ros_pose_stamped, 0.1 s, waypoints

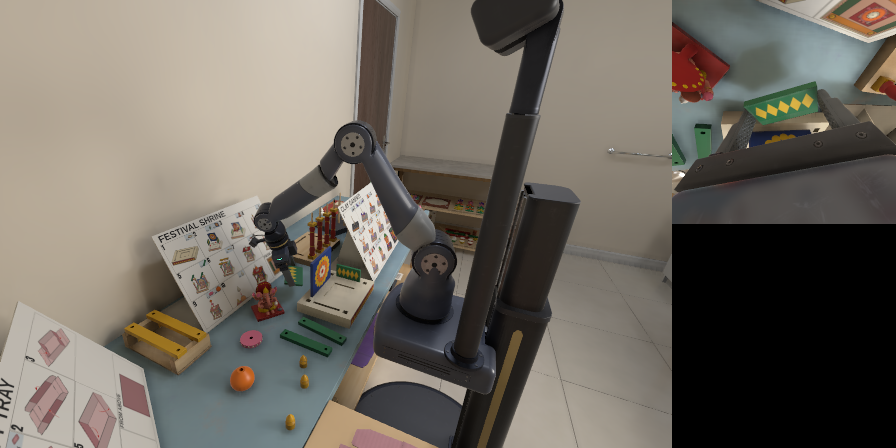R 488 45 76, -16 -27 -95, 50 -85 16, 87. Base. Camera -4 801 632, 37 -84 -39, -91 -42 3
pose: {position: {x: 0.4878, y: 0.0449, z: 0.0760}, orientation: {x: 0.955, y: 0.249, z: -0.114, w: 0.113}}
gripper: {position: 0.0868}
base: {forward: 0.0000, left: 0.0000, turn_left: 0.000}

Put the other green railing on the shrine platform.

pose: {position: {x: 0.4759, y: 0.0732, z: 0.0824}, orientation: {x: 0.980, y: 0.154, z: -0.054, w: 0.111}}
gripper: {position: 0.0776}
base: {forward: -0.0001, left: -0.0001, turn_left: 0.000}
